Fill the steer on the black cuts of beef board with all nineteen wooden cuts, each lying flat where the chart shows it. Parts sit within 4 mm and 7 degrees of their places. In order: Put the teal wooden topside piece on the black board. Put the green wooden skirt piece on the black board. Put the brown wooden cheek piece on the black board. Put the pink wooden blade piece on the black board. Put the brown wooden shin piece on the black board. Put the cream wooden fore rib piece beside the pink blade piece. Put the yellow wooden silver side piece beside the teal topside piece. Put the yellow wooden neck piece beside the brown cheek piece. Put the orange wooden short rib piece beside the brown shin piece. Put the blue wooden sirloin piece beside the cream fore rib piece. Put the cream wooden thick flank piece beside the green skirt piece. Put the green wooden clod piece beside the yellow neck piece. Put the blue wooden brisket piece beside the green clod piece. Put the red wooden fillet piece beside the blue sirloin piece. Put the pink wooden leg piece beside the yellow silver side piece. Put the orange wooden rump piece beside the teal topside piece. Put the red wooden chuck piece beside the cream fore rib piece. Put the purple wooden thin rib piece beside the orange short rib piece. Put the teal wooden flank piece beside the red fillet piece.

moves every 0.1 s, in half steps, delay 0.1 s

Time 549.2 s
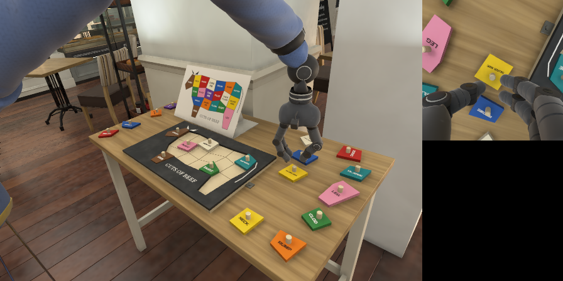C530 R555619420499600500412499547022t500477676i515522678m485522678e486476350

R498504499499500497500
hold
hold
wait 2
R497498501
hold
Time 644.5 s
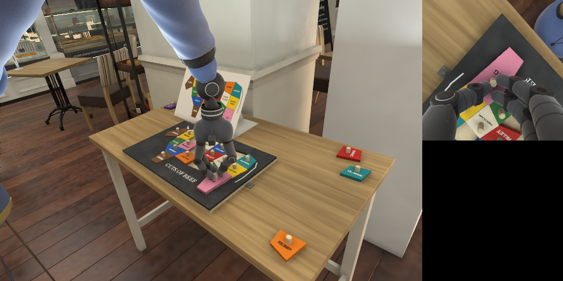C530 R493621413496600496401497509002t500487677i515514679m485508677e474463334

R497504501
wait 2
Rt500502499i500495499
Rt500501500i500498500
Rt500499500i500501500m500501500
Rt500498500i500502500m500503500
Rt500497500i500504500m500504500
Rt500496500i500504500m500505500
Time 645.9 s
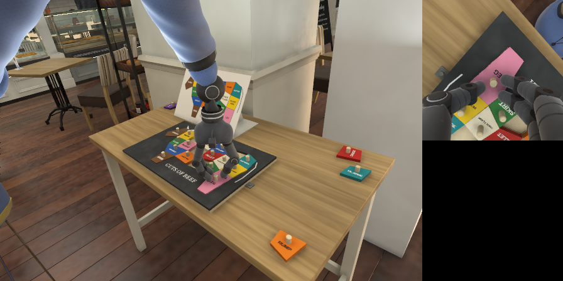C530 R493623413496600496401497509022t500476677i515522678m485521678e475464335

R498484499
R499468497
R507450485
R519442469e470476468
R538454444
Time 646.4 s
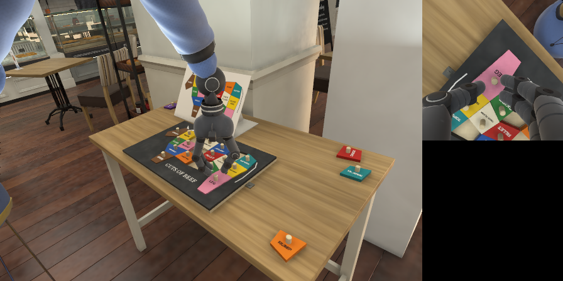C530 R494616411497600496400497509023t500476677i515522678m485522678e472461332

R554476421501500498500
R565490404
R571496398502500497500
R572496396502500497500
R569496397502500497500
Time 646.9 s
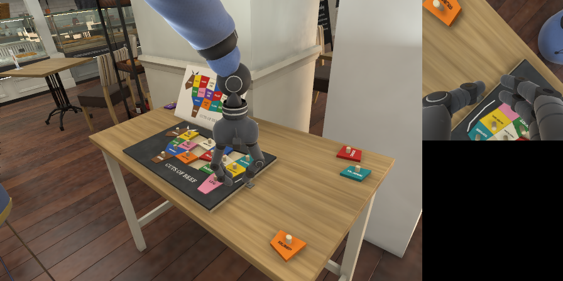C530 R510612389498600498400498509024t500476677i515522678m485522678e462456320

R569496397502500497500
R571498398502502497500
R568500403
R561506413
R545522433499500497500
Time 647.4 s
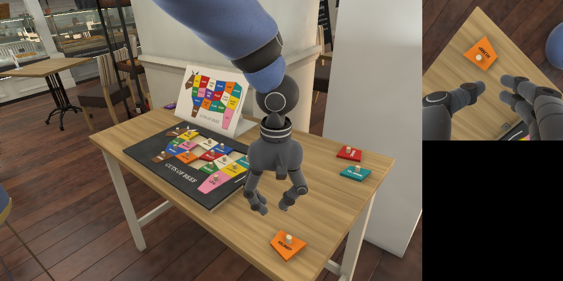C530 R529612363499600500401499510024t500476677i515522678m485522678e457456310

R527538458
R511538481e528536496
R503528495
R496512502
hold
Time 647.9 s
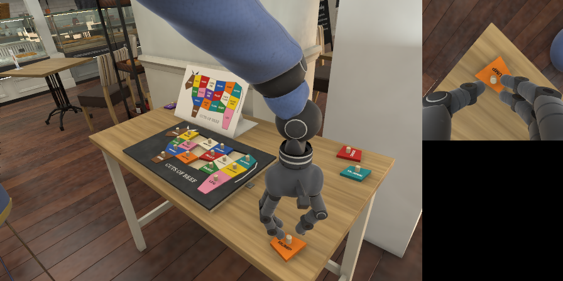C530 R535621354499600500401499510024t500476677i515522678m485522678e460462308

hold
hold
R499498502
hold
R500498504
hold
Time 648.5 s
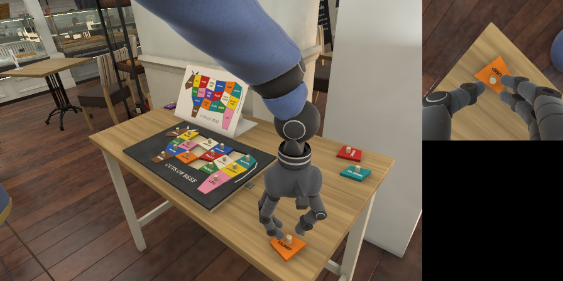C530 R534620354500600500401500510024t500476677i515522678m485522678e461462308

hold
hold
R498502503t500506500i500495500m500495500
R498508503
R496516502t500506500i500495500m500495500
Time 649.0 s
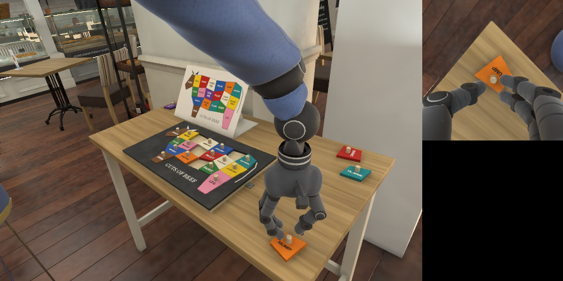C530 R535621355500600500401500510019t500479677i515520678m485520678e461462308

R496518502t500506500i500495500m500495500
R496514502t500506500i500495500m500495500
R499508502t500506500i500495500m500495500
Rt500501500i500499500m500494500
Rm500495500
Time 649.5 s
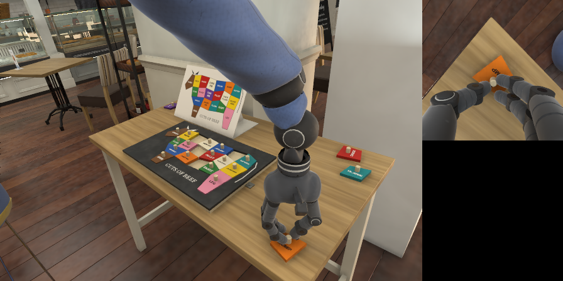C530 R535625355500600500401500510005t500486677i515515679m485513678e463464308

Rm500494500
Rt500505498i500496499m500499499
Rt500507498i500495499m500499499
Rt500506498i500495498
R497490501
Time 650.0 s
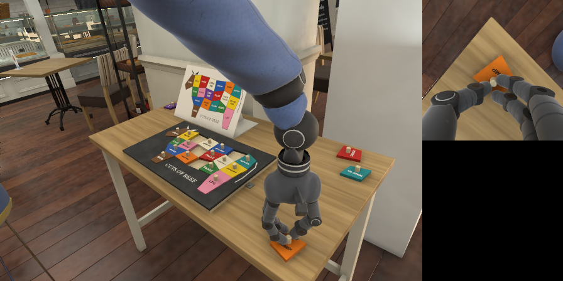C530 R535625355500600500401500510001t500488677i515515679m485508678e463464308

R497482501
R497468501i500494498
R496460502
R496462502
R499472502
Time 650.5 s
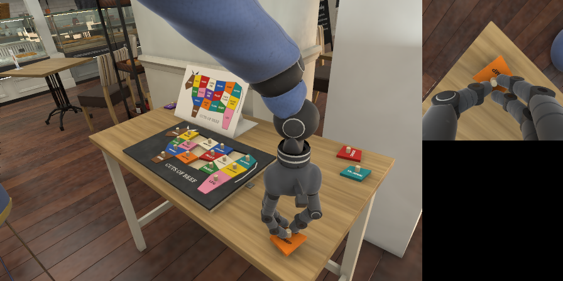C530 R534618355500600500401500510001t500488677i515515679m485508677e459460308

R499484502
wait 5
R497496501
hold
hold
hold
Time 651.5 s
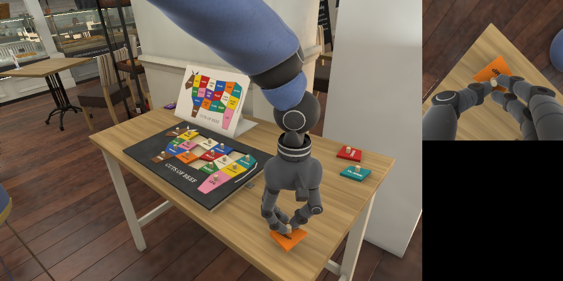C530 R534616355500600500401500510001t500488677i515515679m485508677e459459308

R495490509
R492484521
R486476550
R482472580
R475478604e529506541
R471488618499498502500e538514549
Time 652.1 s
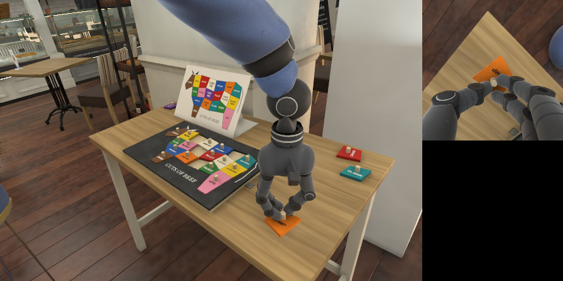C530 R531612367500600500401500510001t500488677i515515679m485508677e460457313

R471496622
R470498624499500502500
R468498623498500503500
R468498623
R471498622501498503500
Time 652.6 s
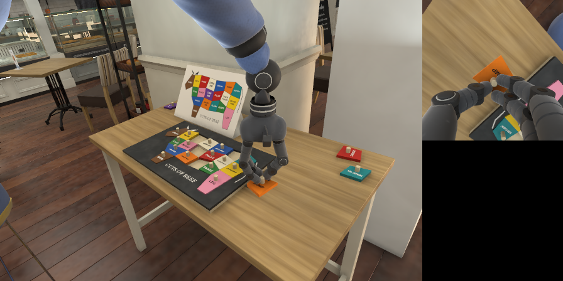C530 R525611396499600498400499510001t500488677i515515679m485508677e468459326

R471496622501498503500
R469496621
R469498621499500502500
R470498617
R471498611501498503500
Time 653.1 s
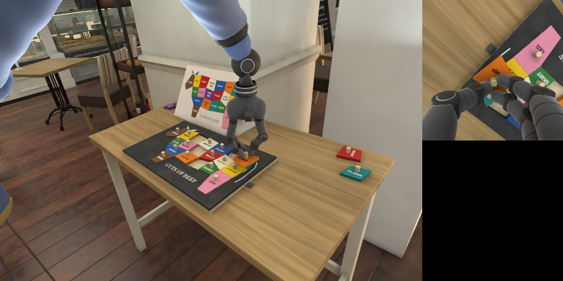C530 R517611428497600497400497509001t500488677i515515679m485508677e478465344

R476502591
R484508562
R490520532
R495530509
R497528501
